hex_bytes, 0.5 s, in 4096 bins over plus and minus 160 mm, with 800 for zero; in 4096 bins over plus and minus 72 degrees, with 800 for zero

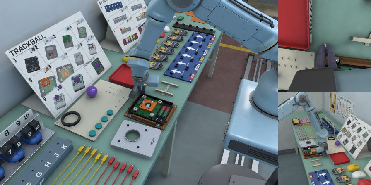R 9 665 804, 4 97 24, 99 0 -13, 7. Camera 680, 0 65 76, 100 0 0

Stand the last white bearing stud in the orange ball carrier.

82780870D8077E280EF07
